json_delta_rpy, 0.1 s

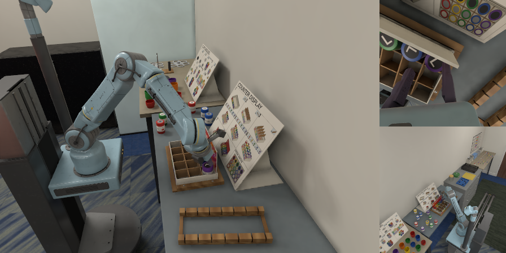R 558 -272 97, 34 24 -91, 61 -79 2, 53. Base. Camera 388 -971 694, 12 84 -52, 98 -17 -4

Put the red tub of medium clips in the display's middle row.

{"arm": {"position": {"x": -7.9, "y": 18.0, "z": 6.6}, "rotation": {"roll": 0.2, "pitch": -0.1, "yaw": 2.6}}}
